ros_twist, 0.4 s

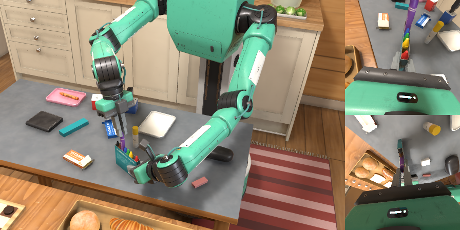R 747 50 157, 6 26 -96, -97 23 0, 9. L 758 104 42, -19 -82 -53, -97 23 0, 15. Base. Camera 1418 638 854, -70 -42 -58, -54 84 4

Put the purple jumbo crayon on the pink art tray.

right_twist: {linear: {x: -0.001, y: 0.000, z: 0.100}, angular: {x: 0.00, y: 0.00, z: 0.00}}
right_gripper: {position: 0.000}
left_twist: {linear: {x: 0.000, y: 0.000, z: 0.000}, angular: {x: 0.00, y: 0.00, z: 0.00}}
left_gripper: {position: 0.013}
cmd_vel: {linear: {x: 0.000, y: 0.000}, angular: {z: 0.000}}
